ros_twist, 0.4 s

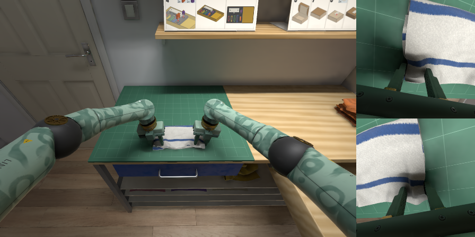R 600 -106 797, 0 17 -99, -1 -99 -17, 39. L 595 102 797, 0 -16 -99, 1 -99 16, 40. Base. Head 0 43. Camera 150 0 1371, 73 0 -68, 0 -100 0

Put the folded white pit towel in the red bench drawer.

right_twist: {linear: {x: 0.000, y: 0.012, z: 0.001}, angular: {x: 0.10, y: 0.00, z: 0.01}}
right_gripper: {position: 0.031}
left_twist: {linear: {x: 0.001, y: -0.011, z: 0.003}, angular: {x: -0.11, y: -0.01, z: 0.01}}
left_gripper: {position: 0.032}
cmd_vel: {linear: {x: 0.000, y: 0.000}, angular: {z: 0.000}}
head: {pan: 0.00, tilt: 0.00}
